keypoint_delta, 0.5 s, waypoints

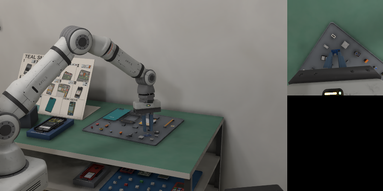R 12 703 1674, 3 99 -13, -97 0 -25, 17. Base. Camera 1539, 0 31 95, 100 1 0

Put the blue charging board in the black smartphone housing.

R500517499501500501501500501 B500500500
